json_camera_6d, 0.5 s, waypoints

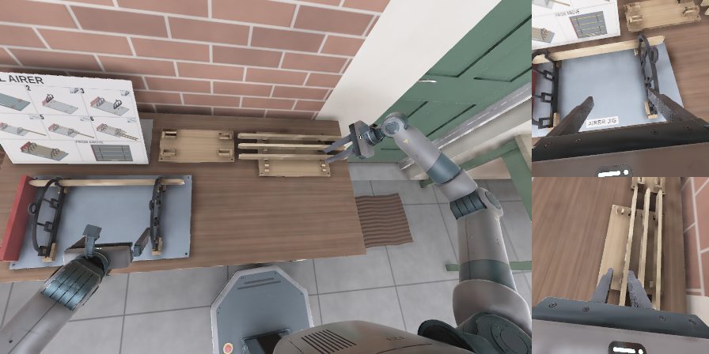R 247 -87 973, -65 31 69, -8 -93 35, 34. L -418 166 718, -20 -16 97, 98 -1 20, 128. Base. Camera 1755, 18 -36 -92
{"right": {"position": [0.247, -0.087, 0.973], "rotation": [-0.754, -0.169, -0.634, -0.083, -0.934, 0.347], "gripper": 0.034}, "left": {"position": [-0.418, 0.166, 0.718], "rotation": [0.023, -0.988, -0.155, 0.980, -0.008, 0.198], "gripper": 0.128}, "base": [0.000, 0.000, 0.000]}

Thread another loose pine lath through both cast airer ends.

{"right": {"position": [0.340, -0.103, 0.999], "rotation": [-0.756, -0.169, -0.632, -0.083, -0.934, 0.348], "gripper": 0.034}, "left": {"position": [-0.418, 0.166, 0.718], "rotation": [0.023, -0.988, -0.155, 0.980, -0.008, 0.198], "gripper": 0.128}, "base": [0.000, 0.000, 0.000]}
